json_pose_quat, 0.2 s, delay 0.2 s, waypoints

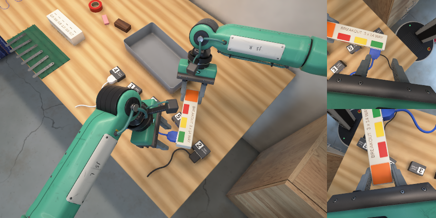R 619 -291 139, -32 38 -87, 79 62 -2, 45. L 565 -132 187, -36 -33 -87, -67 75 0, 50. Camera 427 7 799, 30 -28 -91, -65 -76 2
{"right": {"position": [0.619, -0.291, 0.139], "rotation": [0.237, -0.423, -0.868, -0.106], "gripper": 0.045}, "left": {"position": [0.565, -0.132, 0.187], "rotation": [0.235, 0.345, -0.904, 0.090], "gripper": 0.050}}

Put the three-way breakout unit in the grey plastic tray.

{"right": {"position": [0.647, -0.299, 0.141], "rotation": [0.220, -0.545, -0.796, -0.143], "gripper": 0.036}, "left": {"position": [0.542, -0.079, 0.205], "rotation": [0.239, 0.348, -0.901, 0.096]}}
